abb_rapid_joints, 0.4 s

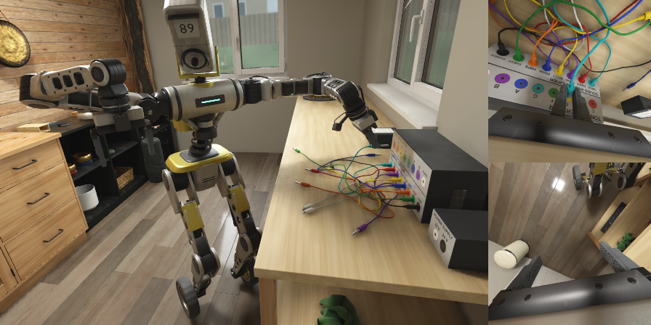R joints -6 108 26 121 -64 97 -142, 314 -344 260, 0 0 -100, 0 100 0, 110. L joints 92 64 -90 99 60 -92 90, 504 423 163, 28 43 -86, -83 55 1, 13. Torso joints 354. Base. Camera 1064 -433 507, -80 47 -38, 53 85 -6
T_ROB_R: MoveAbsJ [-5.7,107.7,26.1,121.0,-64.4,97.2,-142.3], vmax, fine, tool0;
T_ROB_R: g_MoveTo 110.0;
T_ROB_L: MoveAbsJ [91.8,64.0,-89.5,98.5,60.4,-92.5,89.6], vmax, fine, tool0;
T_ROB_L: g_MoveTo 12.5;
Set_torso [353.8];
Set_base [0.0,0.0,0.0];

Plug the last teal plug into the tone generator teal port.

T_ROB_R: MoveAbsJ [-5.7,107.6,26.1,121.1,-64.5,97.2,-142.3], vmax, fine, tool0;
T_ROB_L: MoveAbsJ [93.1,55.8,-90.2,87.4,63.1,-85.9,77.8], vmax, fine, tool0;
T_ROB_L: g_MoveTo 0.1;
Set_base [0.2,0.1,0.0];
